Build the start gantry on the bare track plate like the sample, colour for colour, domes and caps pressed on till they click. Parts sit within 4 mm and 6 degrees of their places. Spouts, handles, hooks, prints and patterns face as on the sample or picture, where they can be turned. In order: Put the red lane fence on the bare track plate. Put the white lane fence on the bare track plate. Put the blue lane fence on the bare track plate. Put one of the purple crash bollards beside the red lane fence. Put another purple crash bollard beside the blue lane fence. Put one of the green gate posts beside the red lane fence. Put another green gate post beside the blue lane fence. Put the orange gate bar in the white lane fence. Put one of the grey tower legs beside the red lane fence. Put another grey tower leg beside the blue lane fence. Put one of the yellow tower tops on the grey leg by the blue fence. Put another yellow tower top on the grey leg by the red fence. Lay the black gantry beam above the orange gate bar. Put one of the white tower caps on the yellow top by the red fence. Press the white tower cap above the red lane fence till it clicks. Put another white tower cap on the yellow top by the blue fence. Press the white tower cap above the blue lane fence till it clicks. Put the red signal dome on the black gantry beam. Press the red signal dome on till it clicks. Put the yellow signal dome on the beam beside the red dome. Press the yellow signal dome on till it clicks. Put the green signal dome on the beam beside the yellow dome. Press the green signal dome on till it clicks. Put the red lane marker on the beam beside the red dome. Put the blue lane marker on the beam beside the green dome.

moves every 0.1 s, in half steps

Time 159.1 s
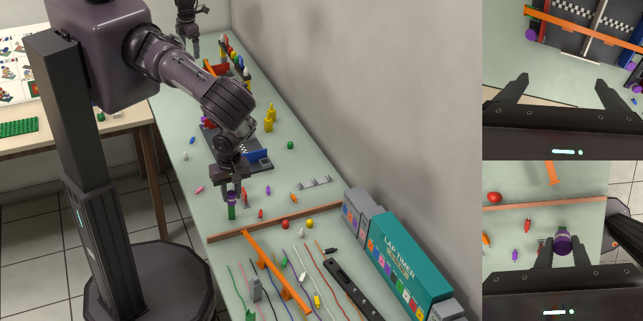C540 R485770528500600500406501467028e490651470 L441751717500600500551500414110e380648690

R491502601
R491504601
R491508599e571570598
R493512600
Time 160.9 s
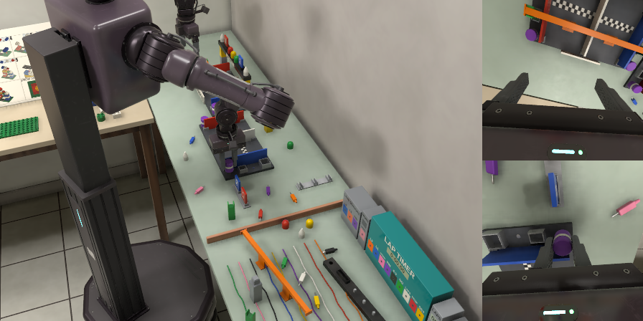C540 R481785580500600500406500467028e513686519 L441751717500600500551500414110e380648690

hold
R501498496
hold
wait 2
R498504499
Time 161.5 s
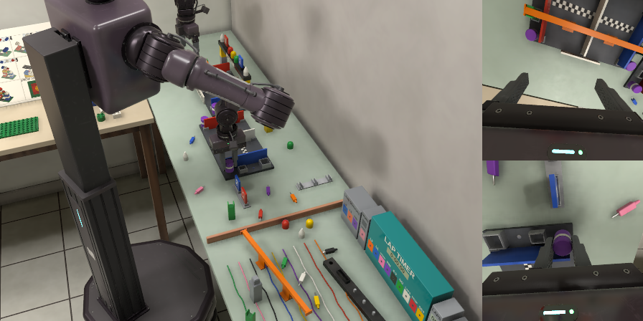C540 R482785579500600500406500467028e513685518 L441751717500600500551500414110e380648690

R498508499
R498510499
R498510499
R499514498
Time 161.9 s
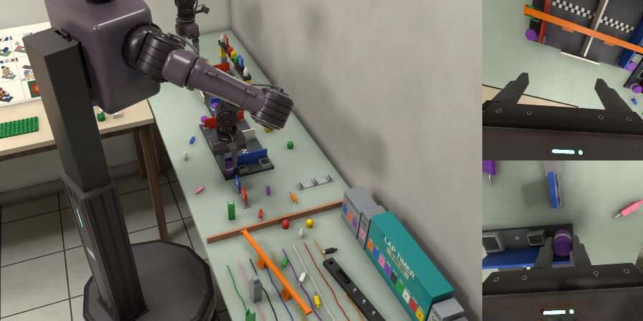C540 R481787580500600500406500467028e513687519 L441751717500600500551500414110e380648690

R499516498
R499516498
R499514498
hold
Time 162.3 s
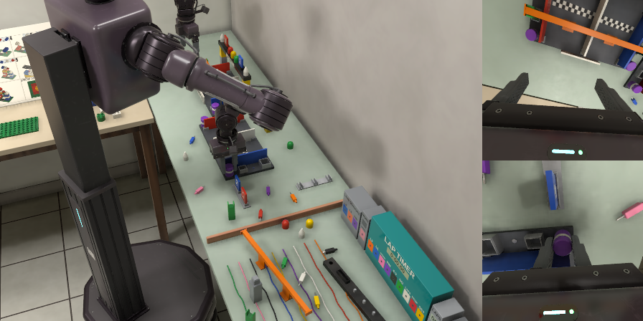C540 R481790579500600500406500467028e512688519 L441751717500600500551500414110e380648690

hold
R501504498500500500511
R501500498
hold
R501498498
hold
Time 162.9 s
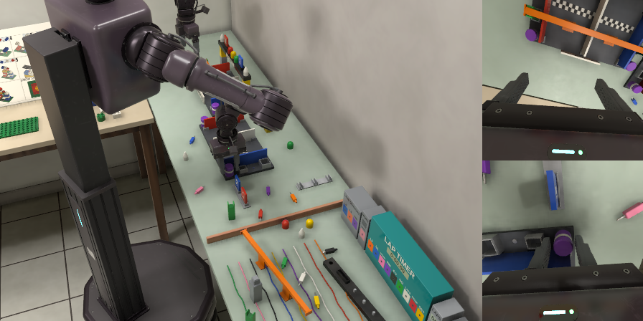C540 R482790579500600500406500467039e512688519 L441751717500600500551500414110e380648690

R498494499
R498482499e505490504
R499466498e508482500
R500452492e508478492
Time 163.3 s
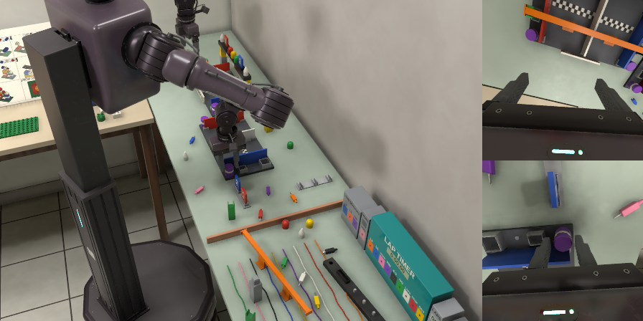C540 R481786579500600500406500467039e513686519 L441751717500600500551500414110e380648690

R501444482500502500500e508474479
R502452449500506500500e502466449
R504464418500508500500
R503476399500508500500
